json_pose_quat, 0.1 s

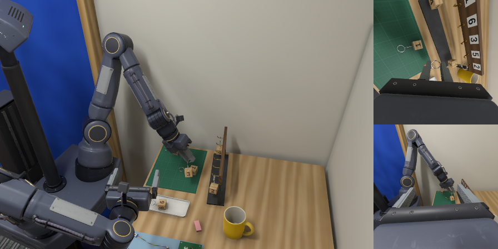R 414 -51 1174, -33 94 -7, 94 33 1, 110. L 425 297 939, 49 14 -86, 86 -22 46, 24. Camera 841 -616 1883, -33 72 -61, 91 41 -2
{"right": {"position": [0.414, -0.051, 1.174], "rotation": [0.556, -0.420, -0.599, -0.396], "gripper": 0.110}, "left": {"position": [0.425, 0.297, 0.939], "rotation": [0.107, 0.743, 0.615, 0.244], "gripper": 0.024}}

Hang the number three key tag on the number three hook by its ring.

{"right": {"position": [0.413, -0.051, 1.174], "rotation": [0.555, -0.420, -0.599, -0.396]}, "left": {"position": [0.438, 0.306, 0.943], "rotation": [0.080, 0.819, 0.471, 0.318], "gripper": 0.000}}
